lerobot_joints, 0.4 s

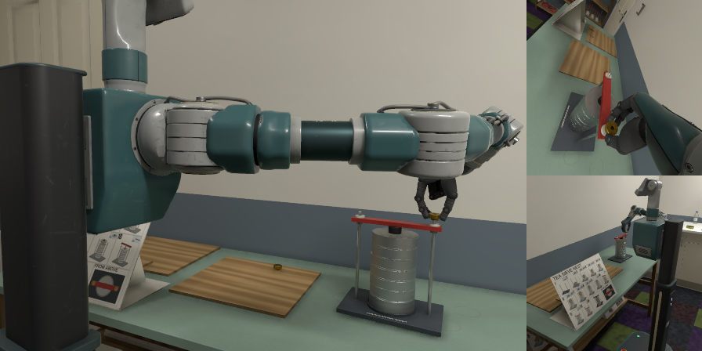R joints 89 67 -82 56 123 -91 -82, 540 -448 256, 2 1 -100, 29 96 2, 18, tips 13 28 125, 24 61 125, 6 61 125, -10 43 56, -22 41 51. Torso joints 717. Base. Camera -368 -553 416, 84 53 -10, 53 -85 2
{"j1.pos": 89.1, "j2.pos": 67.2, "j3.pos": -81.6, "j4.pos": 56.2, "j5.pos": 123.1, "j6.pos": -90.6, "j7.pos": -82.3, "grip.pos": 19, "thumb_x.pos": 13.3, "thumb_y.pos": 28.3, "thumb_z.pos": 124.5, "index_x.pos": 23.5, "index_y.pos": 61.3, "index_z.pos": 125.4, "middle_x.pos": 5.7, "middle_y.pos": 61.5, "middle_z.pos": 125.3, "ring_x.pos": -9.9, "ring_y.pos": 43.1, "ring_z.pos": 55.9, "little_x.pos": -21.6, "little_y.pos": 41.5, "little_z.pos": 51.0, "t1.pos": 716.8, "forward.pos": 0.0, "left.pos": 0.0, "turn_left.pos": 0.0}

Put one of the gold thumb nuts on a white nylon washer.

{"j1.pos": 88.4, "j2.pos": 67.1, "j3.pos": -81.5, "j4.pos": 56.0, "j5.pos": 123.1, "j6.pos": -90.1, "j7.pos": -82.8, "grip.pos": 4, "thumb_x.pos": 16.3, "thumb_y.pos": 43.3, "thumb_z.pos": 120.5, "index_x.pos": 21.9, "index_y.pos": 52.7, "index_z.pos": 122.6, "middle_x.pos": 6.3, "middle_y.pos": 54.4, "middle_z.pos": 122.3, "ring_x.pos": -10.1, "ring_y.pos": 43.4, "ring_z.pos": 55.7, "little_x.pos": -21.2, "little_y.pos": 41.5, "little_z.pos": 51.0, "t1.pos": 716.8, "forward.pos": 0.0, "left.pos": 0.2, "turn_left.pos": 0.0}
